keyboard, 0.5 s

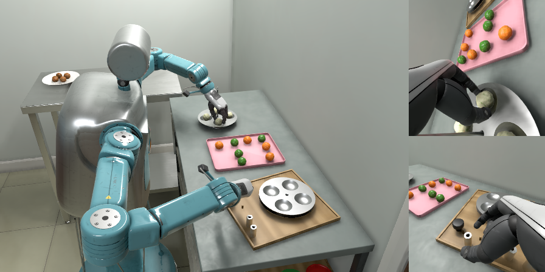R 68 713 790, -26 79 56, 91 0 41, 26, tips 15 18 124, 15 76 126, 6 43 75. L 54 750 1308, 11 98 13, -76 0 65, 16, tips 15 -24 124, 15 -65 126, 6 -44 67. Base. Camera 793, -1 54 84, 100 2 0

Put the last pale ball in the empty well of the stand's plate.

R> d10 f20 w22 x7 thumb -1 5 0 index 0 -6 0 L> a1 r3 thumb 0 5 1 index 0 -6 1
